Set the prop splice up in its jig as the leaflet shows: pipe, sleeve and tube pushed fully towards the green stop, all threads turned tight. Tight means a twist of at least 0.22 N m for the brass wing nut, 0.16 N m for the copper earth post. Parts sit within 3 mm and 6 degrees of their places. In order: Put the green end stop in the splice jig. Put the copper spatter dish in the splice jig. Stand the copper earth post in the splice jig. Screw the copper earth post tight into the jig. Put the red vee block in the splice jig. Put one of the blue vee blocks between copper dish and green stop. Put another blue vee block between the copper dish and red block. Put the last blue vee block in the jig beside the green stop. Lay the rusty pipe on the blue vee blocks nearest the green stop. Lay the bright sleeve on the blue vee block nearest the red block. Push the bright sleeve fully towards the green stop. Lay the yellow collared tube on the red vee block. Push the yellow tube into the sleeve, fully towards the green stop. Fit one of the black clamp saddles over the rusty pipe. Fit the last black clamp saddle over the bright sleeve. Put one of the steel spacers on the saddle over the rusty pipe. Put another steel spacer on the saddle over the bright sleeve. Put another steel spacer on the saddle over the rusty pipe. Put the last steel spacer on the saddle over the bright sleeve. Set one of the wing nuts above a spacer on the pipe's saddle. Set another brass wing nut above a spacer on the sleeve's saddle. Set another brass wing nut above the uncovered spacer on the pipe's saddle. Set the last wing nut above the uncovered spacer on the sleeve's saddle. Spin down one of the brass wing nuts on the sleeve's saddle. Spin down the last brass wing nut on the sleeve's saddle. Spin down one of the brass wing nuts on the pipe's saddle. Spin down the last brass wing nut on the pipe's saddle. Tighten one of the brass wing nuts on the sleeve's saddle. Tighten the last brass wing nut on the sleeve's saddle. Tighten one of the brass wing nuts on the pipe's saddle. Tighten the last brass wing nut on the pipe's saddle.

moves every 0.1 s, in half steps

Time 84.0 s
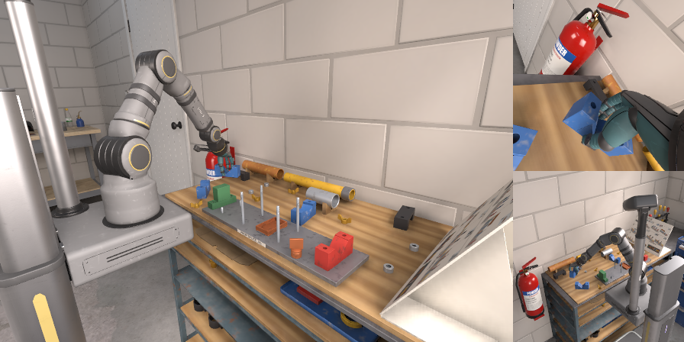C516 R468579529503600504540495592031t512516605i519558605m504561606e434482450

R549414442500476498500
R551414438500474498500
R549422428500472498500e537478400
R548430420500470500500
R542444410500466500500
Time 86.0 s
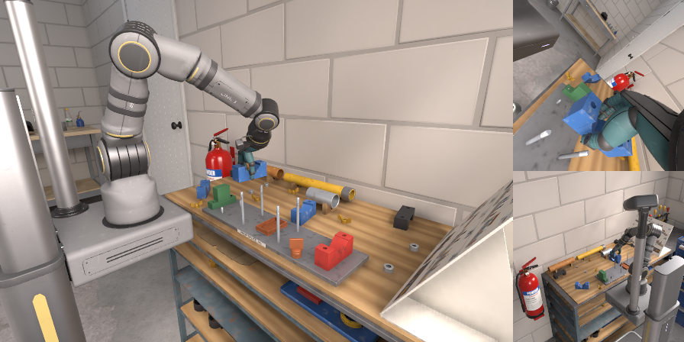C516 R493559448503600507450495587031t514516605i519558605m504560606e445478395

R513520443500482500500
R508526468
R503520488
hold
hold
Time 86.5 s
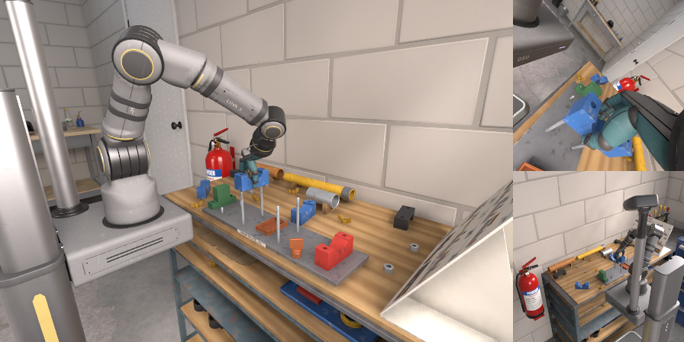C516 R495564442502600508445495584031t514516605i519558605m504560606e448481391

hold
R500500504498496500500
R500502506498492498500
R500502506
Rt500525493m500491498
hold
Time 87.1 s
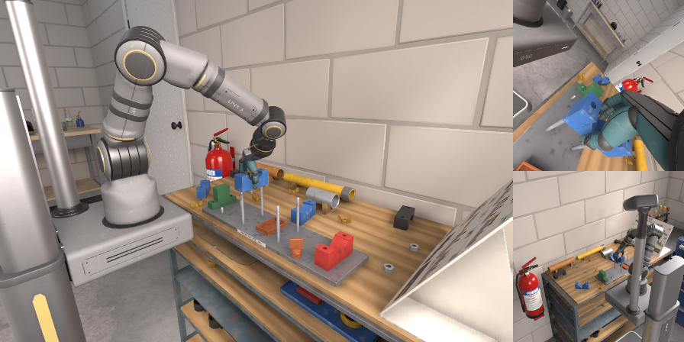C516 R495564443503600507443496582031t514516605i519558605m504560606e448481391

R500498502
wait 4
R500498502
hold
hold
R498500500502504498500
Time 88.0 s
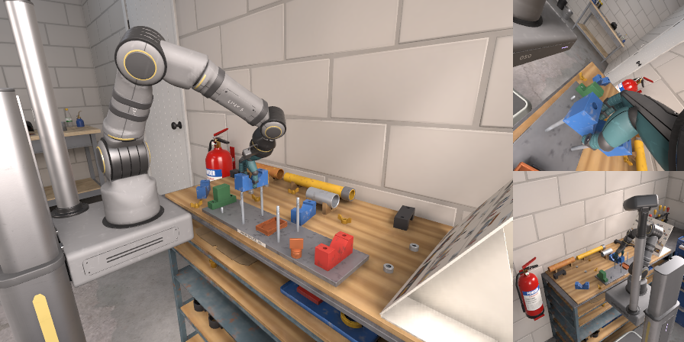C516 R494564443503600507443496582031t513516605i519558605m504561607e448481391

R498502498504506496500
R498504498504506496500t502525493m500490497
R498504498
R500506500
R500508500
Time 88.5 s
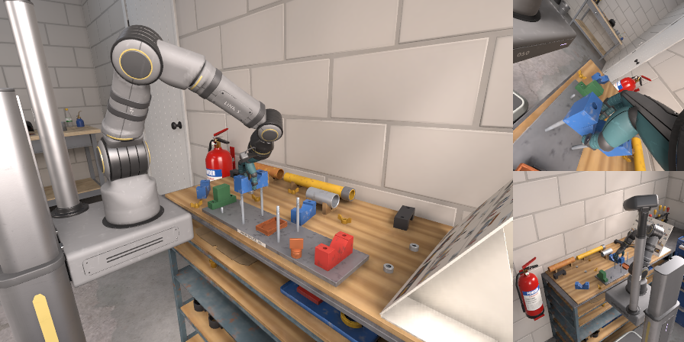C516 R494566443505599509445496583031t513516605i519558605m504561607e447481391

R500508502
R500508500
hold
R502502500
hold
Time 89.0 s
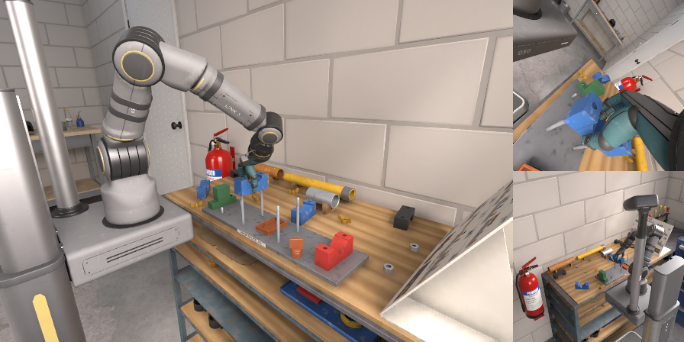C516 R494567443505599509445496583031t513516605i519558605m504561607e448481390

hold
hold
R500504500
R500512500502500498500
R500518500
R502520500
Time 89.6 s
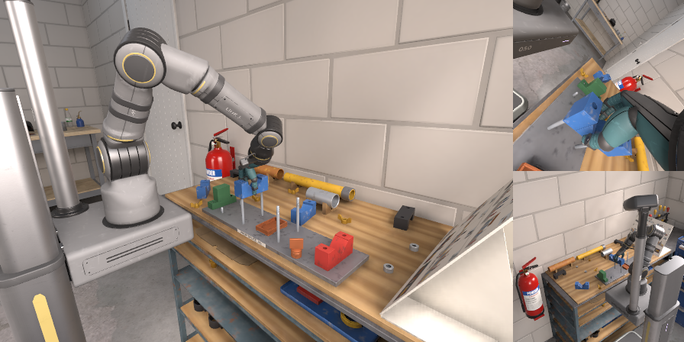C516 R494569443506599509445495583031t513516605i519558605m504561607e449482389

R502518500
R502514500
hold
hold
hold
hold
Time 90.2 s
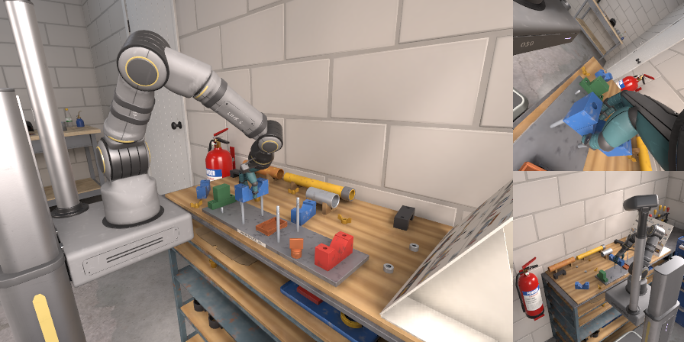C516 R494572443506599510445495583031t513516605i519558605m504561607e451484389

R500516500
R500536500
R500560500498500502500
R500572500
R500574502
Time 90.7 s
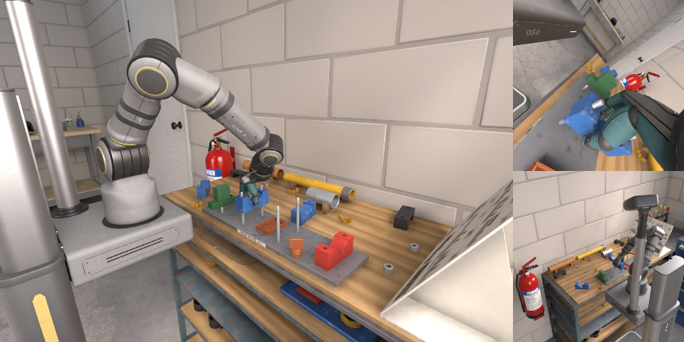C516 R494582443505599509445495583031t513516605i519558605m504561607e455488387

R500568502
R500552502
R500536500
R500518500
hold
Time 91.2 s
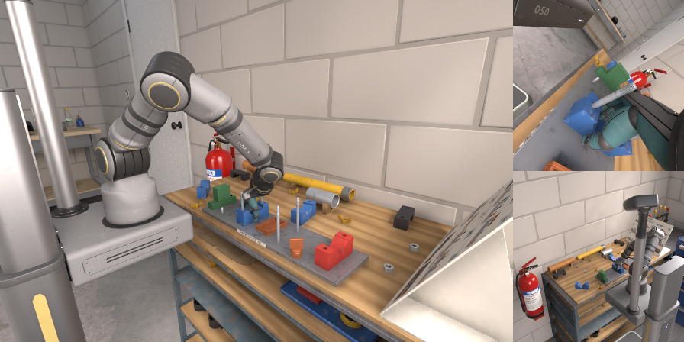C516 R494591443505600509445495583031t513516605i519558605m504561606e461494386

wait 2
R500502500t501513497i499493498m500495498
Rt500499500i500499500m500499500
Ri500501500m500501500
Rt500499500i500502500m500502500
Rt500498500i500502500m500502500
Rt500497500i500503500m500503500
Rt500496500i500504500m500504499
Rm500503499
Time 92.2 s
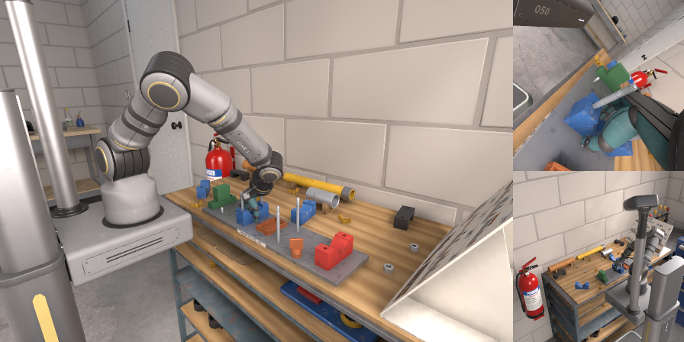C516 R494591443505600508445496583038t512513605i518563605m504565606e461494386

Rt501497500m500501499
Rt501498500i499501500
Rm500499500
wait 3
R502492500
R500476500
R500448500t501500500
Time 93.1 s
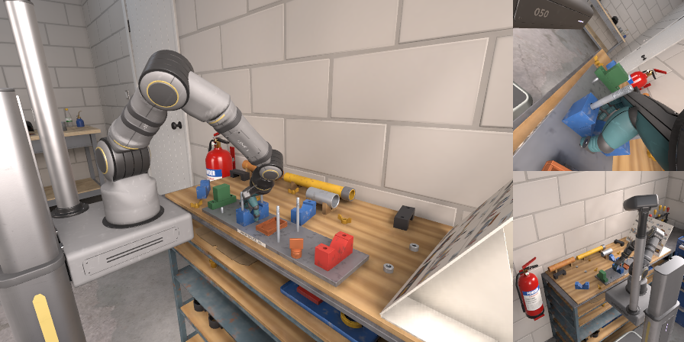C516 R494589443505600509445496583041t513512604i517565605m504565606e460493386

R500422502500498500500t500502500
R500402502
R502394502
R493398514500496502500t499495500i500506500m500506500
R480410537500488502500t500494500i500507500
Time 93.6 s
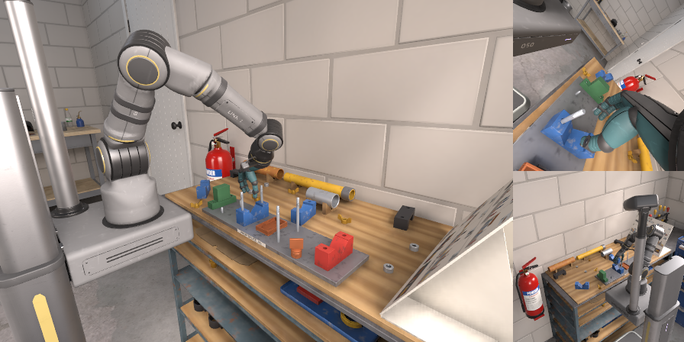C516 R494572443505600508444496583041t513513604i517566605m504566606e451483389

R463434568498480504500m500506500
R447462596498470504500t500497500
R437486611498466504500
R432498617498462504500
R428504617498462504500
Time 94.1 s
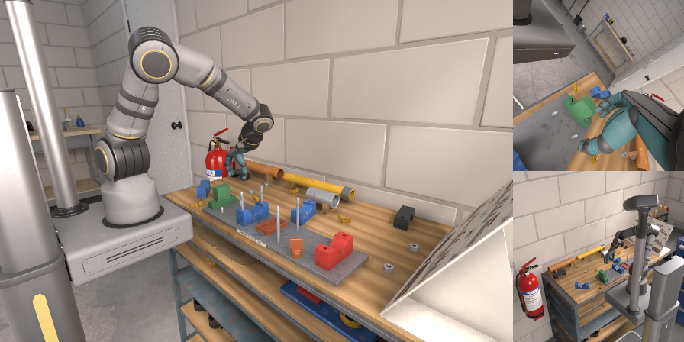C516 R482563464501600507427496568052t513507605i518571605m504572606e451480398

R426510615498462504500
R423516612498462504500
R421522608498464504500
R417526606498464504500
R415532602498464502500
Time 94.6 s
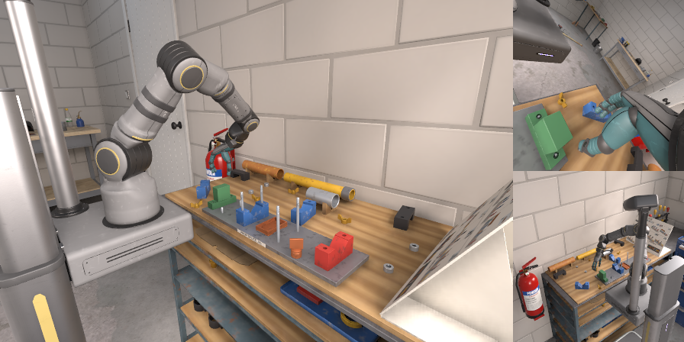C516 R466567487497600504412495546052t513507605i517571605m504572606e462485411

R413536600498464502500
R411538598498464502500
R415540594498466502500
R420542588498468502500
R437544571498474500500
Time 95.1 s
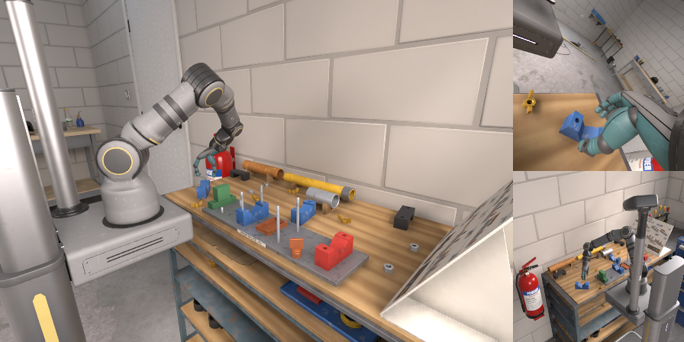C516 R448576506495600501403495523052t513507605i517571605m504572606e468495431

R460546544500482500500
R481538521
hold
R498508500500500500500
hold
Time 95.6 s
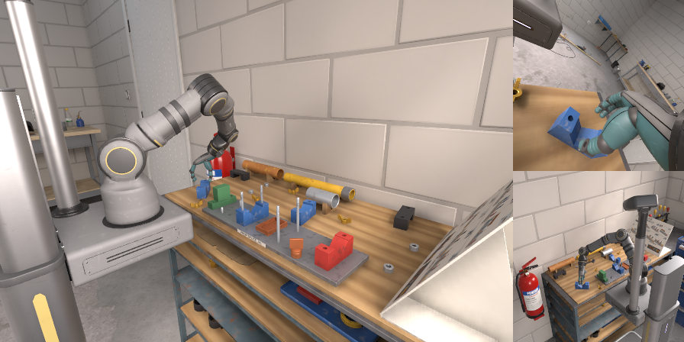C516 R444582511495600500402495517052t513507605i517571605m504572606e469501440

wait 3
R502500500
R502506500
R504516500502500500500
R504528498
R504542498
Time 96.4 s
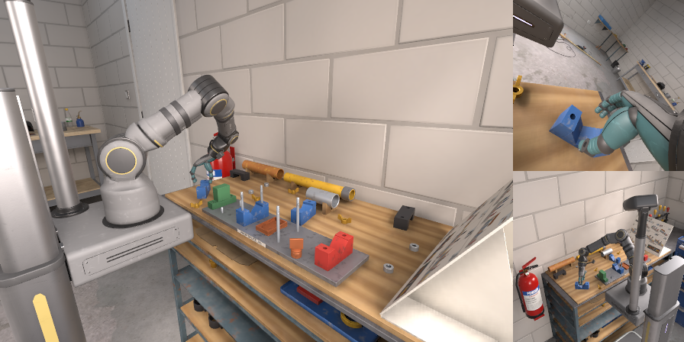C516 R445584511495600501402495517052t513507605i517571605m504572606e470502440

R502550498
R502550500
R502546500
R500536500
R500524500
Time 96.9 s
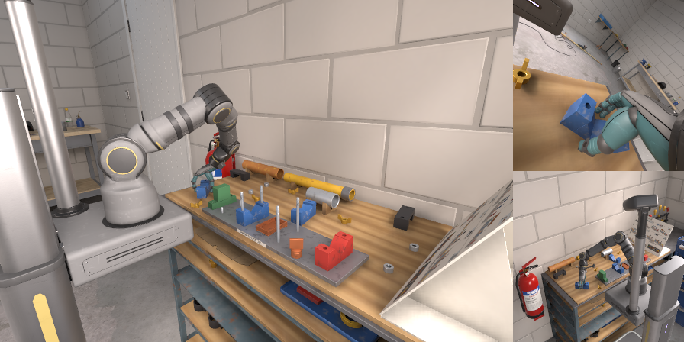C516 R445594511495600501402495517052t513507605i517571605m504572606e472507442

R500512498
hold
hold
Rt500506500i500495500m500494500
Rt500512500i500489500m500489500
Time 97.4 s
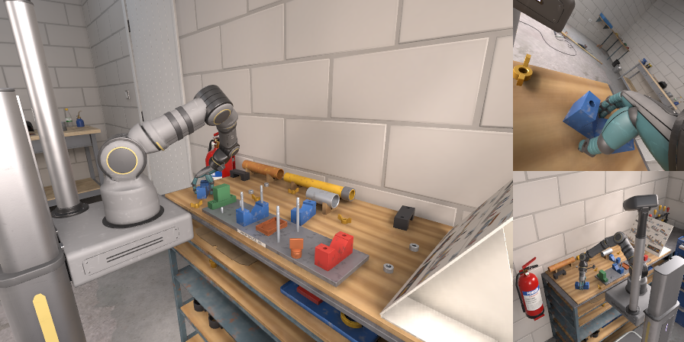C516 R445595511495600501402495517049t512508604i517569605m504569606e472508443

Rt500512500i500488500m500488500
Rt500512500i500488500m500487500
Rt500511500i500499500m500500499
Rt500508500i500502500
Rt501508498i500494498m500495498
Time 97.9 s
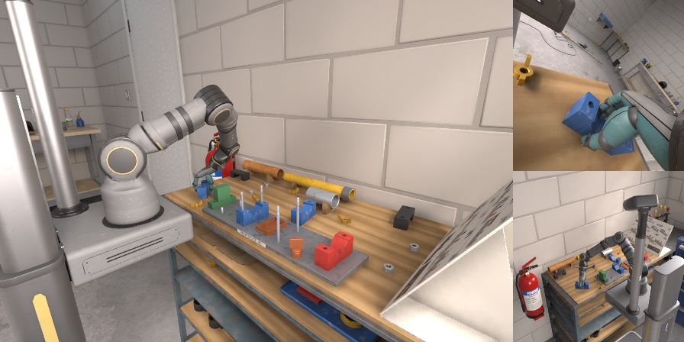C516 R445595510495600501402495517035t512515605i518561606m504564605e472507443

Rt501515496i500487497m500490498
Rt502523493i500483495m500488497
Ri499486496m500491498
R502494500t502525493i499486496m500491497
R500482500t502523494
R500470500t503524494
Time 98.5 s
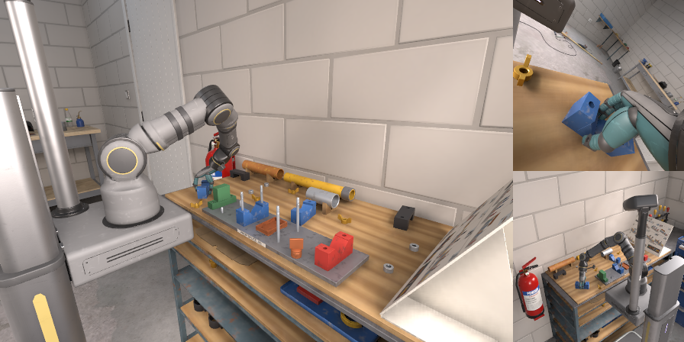C516 R445595511495600501402495517031t512515604i517558605m504560605e472507442

R500462500
R500466498
R502476498
hold
hold
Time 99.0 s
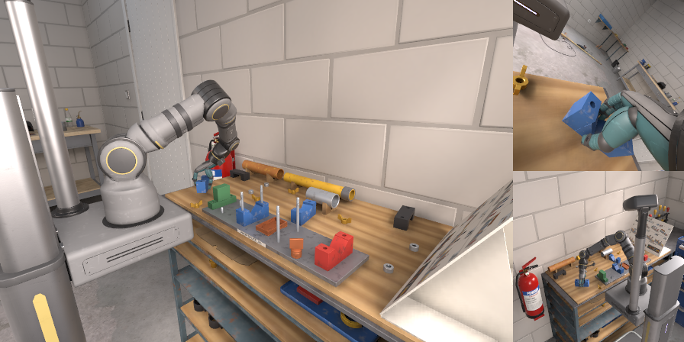C516 R445589511495600501402495517031t513515604i517558605m504560605e471504441

R500496500
hold
R500496498
R508490490500502500500
R517480481500506500500
R530468467502508500500
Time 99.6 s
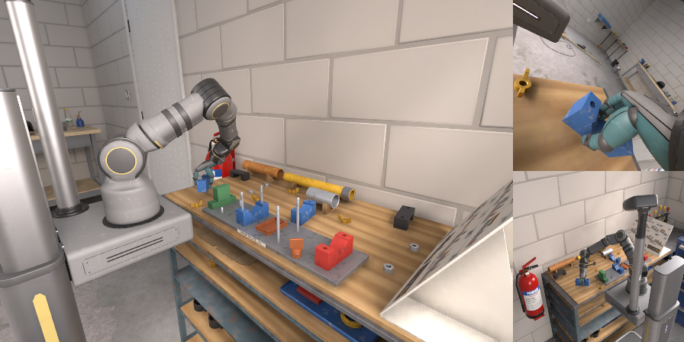C516 R446587509495600501402495519031t513515604i517558605m504560605e471503440

R540456456502512500500
R551448444502514500500t501524494m500490497
R557440437500516500500
R559436431500516500500
R561434431500518500500
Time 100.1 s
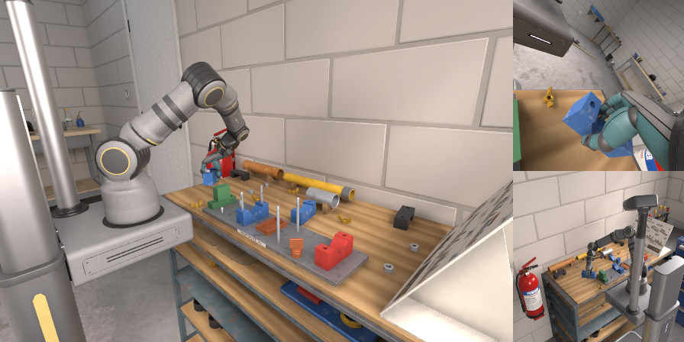C516 R457576497495600503405495529031t513515604i517558605m503560605e470495426

R561434429500518500500
R563436429500518500500
R563438429500518500500
R564442427500518500500
R564450423500518500500
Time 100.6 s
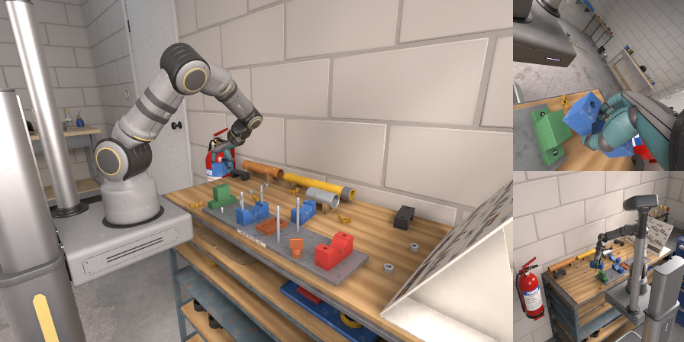C516 R470564482496600504409495542031t513515604i517558605m503560605e463486412

R566458419500518500500
R566468415500520500500t500524494
R568476413500520500500
R566486411500520500500
R566492411500520498500
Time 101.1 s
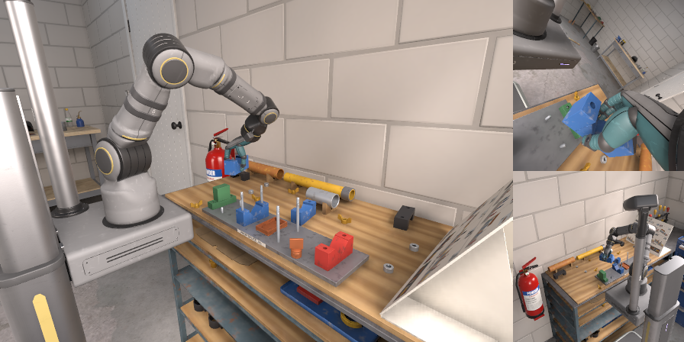C516 R484558465497600505416495554031t512515604i517558605m503560605e457483402

R566498409500522498500
R566500409500522498500
R566502409500520500500
R564502409500520500500
R564502409500520500500
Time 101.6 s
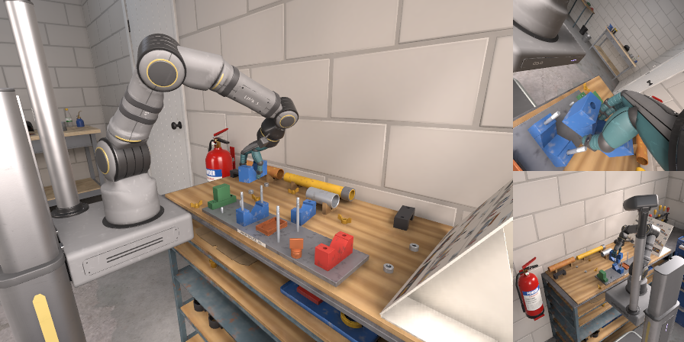C516 R497559446498600506425495566031t512515604i517557605m503560605e456484395

R564500409500522498500
R564500409500520498500
R566500409500520498500
R566500411500520498500
R564502413500520498500
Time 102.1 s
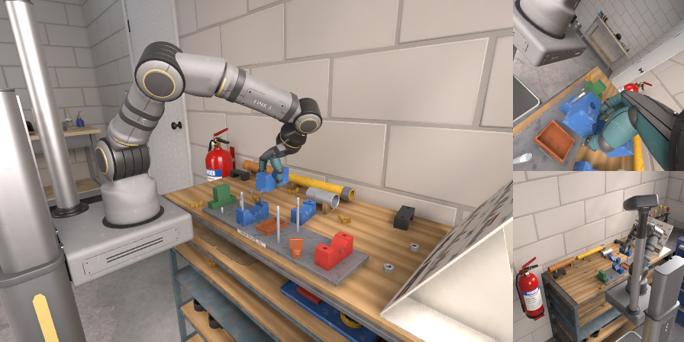C516 R511559427500600507436495577031t512515604i517557605m503560605e458489389

R558508421500520498500
R547514432500516500500
R532522455
R517526475498506500500
R508520492
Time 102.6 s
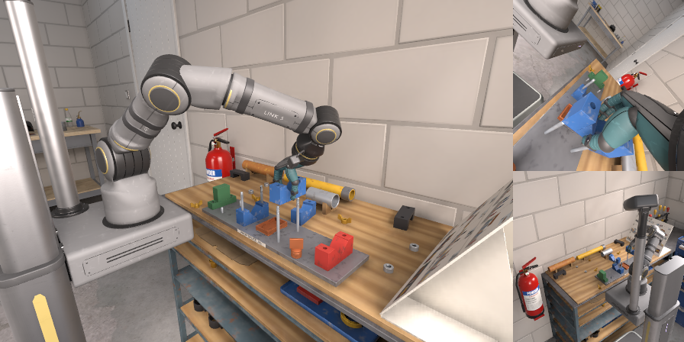C516 R519563416501600507443495582031t512515604i517557605m503560605e461495385

hold
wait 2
R498498502
R496500504502502500500
R496502504
R498504504
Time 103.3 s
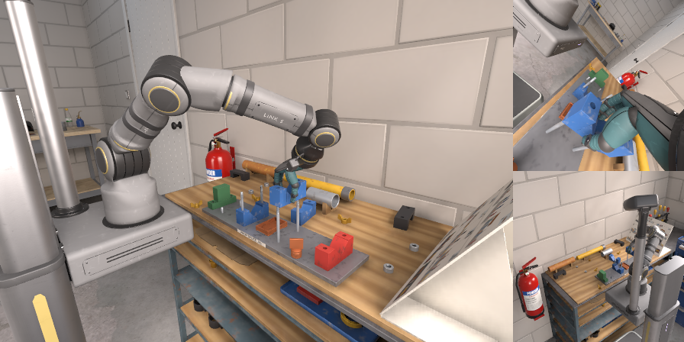C516 R518565416501600507444495583031t512515604i517557605m503560605e462495385

R500506502
R500508502
R500508500
R500508500
hold
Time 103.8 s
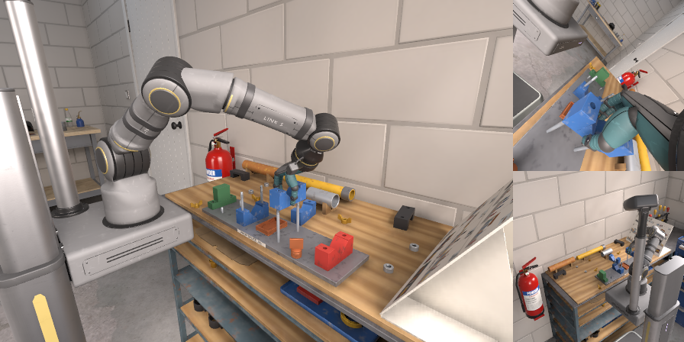C516 R518567416501600507444495583031t512515604i517557605m503560605e462496384

hold
hold
Rm501489496
hold
hold
R500504502498500502500
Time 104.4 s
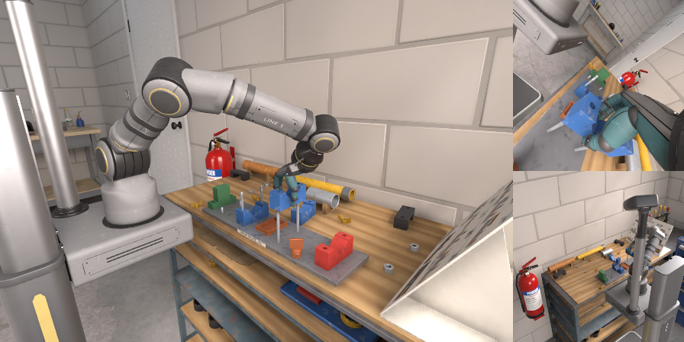C516 R518567416501600507444495583031t512515604i518557605m504560605e462496384

R500512502
R500520502
R500522502
R500518502
R500514500
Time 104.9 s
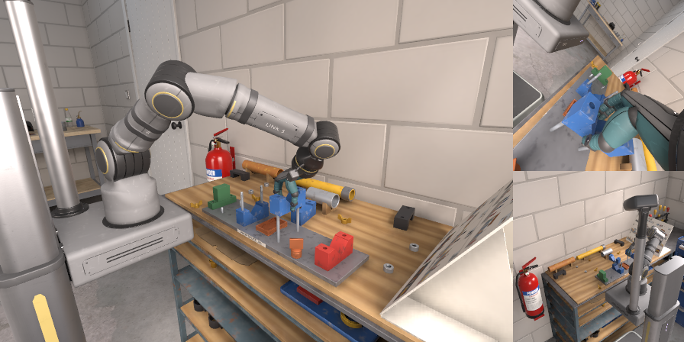C516 R518571416500600506444495583031t512515604i518557605m504560605e463498384

hold
hold
hold
R500494502496502506500
R502490502491504512500
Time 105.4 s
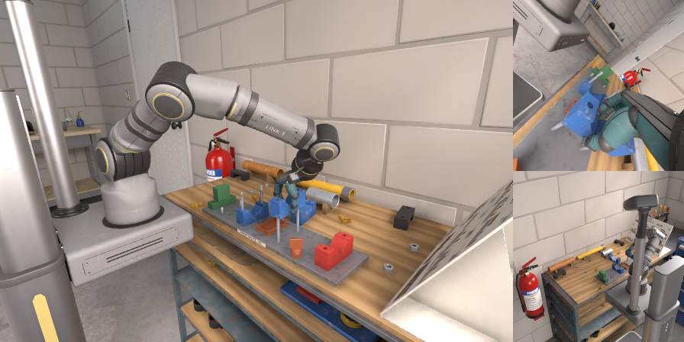C516 R518572416499600506444495583031t512515604i518557605m504560605e464498384

R502494502491504512500
R502502500
R500506500
hold
hold
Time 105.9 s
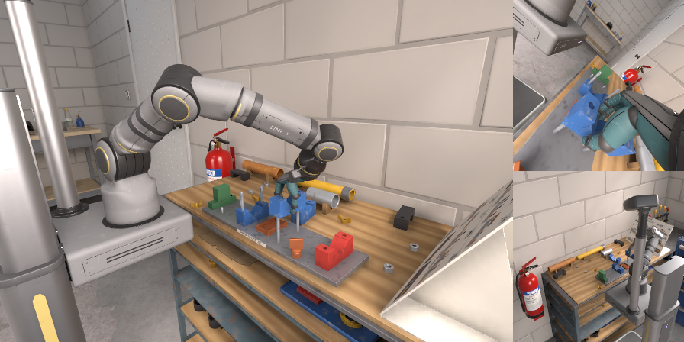C516 R518572416494600502446495584031t511515604i518557605m504560605e465499385

hold
R500514502500500498500
R500534502
R500558502500500496500t503524494
R500572500502500496500e513534483
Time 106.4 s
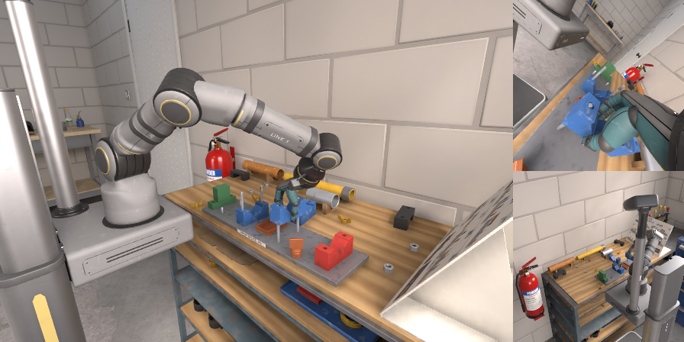C516 R518579416496600503446495584031t512515604i518557605m504560605e466501385

R500574500502500494500
R500568500
R500552500
R498536502500500498500
R500520500
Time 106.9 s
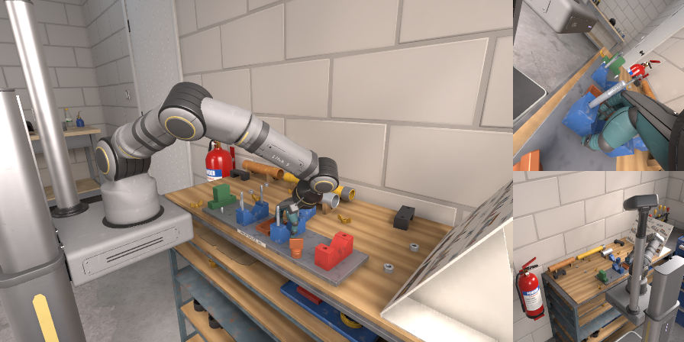C516 R518591416498600504446496584031t512515604i518557605m504559605e469507382

hold
R500500500
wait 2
R500502500t501512498i500493498m500495498
Rt501500500i500499500m500499500
Rt500499500i500501500m500501500
R500500500t500499500i500502500m500502500
Rt500498500i500502500m500503500
Rt500497500i500502500m500503500
Rt500496500i500503500m500504500
Ri500502500
Rt500497500m500504500
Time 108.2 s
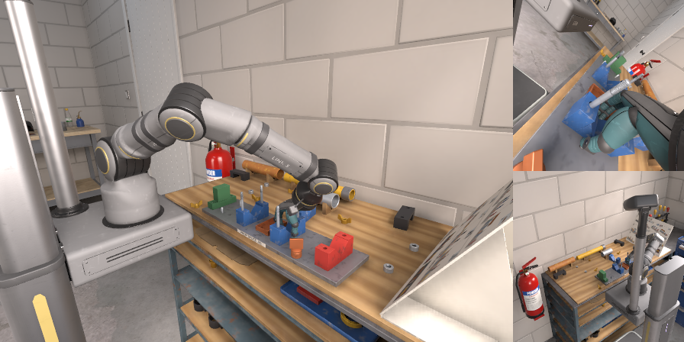C516 R518591416498600504446496584039t512510605i518562605m504563605e469508382

hold
hold
Rm501504501
R500490502
R500472502
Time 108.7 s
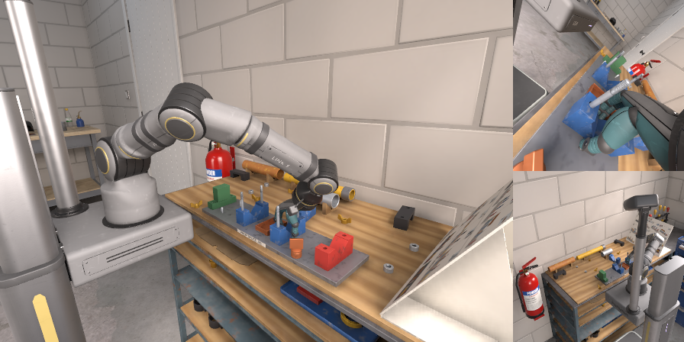C516 R518591416498600504446496584042t512509605i518562605m505564605e469508382

R500444502t500501500
R500416502t500503500i500502500m499500500
R500396502t500504500m499499500
R500386502t500504500i500502500m499498500
R508396508500512500500t500496500i500508500m499505500
